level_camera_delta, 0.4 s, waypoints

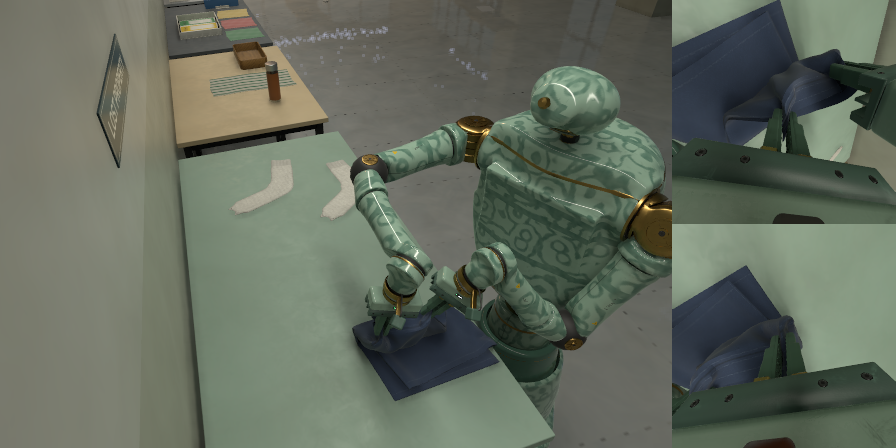R 76 837 655, -24 97 2, -97 -23 -11, 8. L 189 832 699, -55 83 11, -79 -56 25, 8. Base. Camera 1791, -2 63 78, 100 3 0

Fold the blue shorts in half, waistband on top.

R501506497506500502498 L503506494508500503499 B500500500
